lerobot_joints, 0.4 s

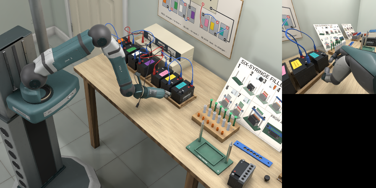R joints -52 56 111 -51 56, 421 516 874, -3 76 -65, 97 17 15, 11, tips 18 28 106, 18 66 108, 6 43 74. Torso joints 677. Base. Camera 1152 -749 2226, -42 60 -68, 81 58 2
{"j1.pos": -51.7, "j2.pos": 56.0, "j3.pos": 110.6, "j4.pos": -51.0, "j5.pos": 55.7, "grip.pos": 12, "thumb_x.pos": 17.7, "thumb_y.pos": 28.4, "thumb_z.pos": 106.2, "index_x.pos": 17.5, "index_y.pos": 65.7, "index_z.pos": 107.5, "middle_x.pos": 6.5, "middle_y.pos": 43.2, "middle_z.pos": 73.9, "t1.pos": 676.7, "forward.pos": 0.0, "left.pos": 0.0, "turn_left.pos": 0.0}

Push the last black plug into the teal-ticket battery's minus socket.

{"j1.pos": -53.1, "j2.pos": 50.6, "j3.pos": 126.3, "j4.pos": -49.1, "j5.pos": 45.8, "grip.pos": 12, "thumb_x.pos": 17.7, "thumb_y.pos": 28.3, "thumb_z.pos": 106.2, "index_x.pos": 17.6, "index_y.pos": 65.4, "index_z.pos": 107.5, "middle_x.pos": 6.5, "middle_y.pos": 43.3, "middle_z.pos": 74.4, "t1.pos": 676.6, "forward.pos": -0.1, "left.pos": 0.0, "turn_left.pos": 0.0}
